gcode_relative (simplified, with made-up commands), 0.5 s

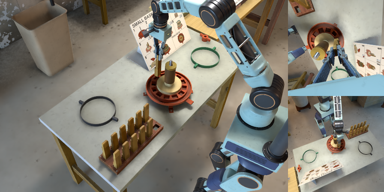R 557 -151 240, -1 1 -100, 98 -20 -1, 11. Base. Camera 77 817 1176, 33 -56 -76, -87 -50 -1

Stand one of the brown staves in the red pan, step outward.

G91 G1 X2.4 Y-4.6 Z-3.3 A0.2 B0.2 C0.6 S0.2
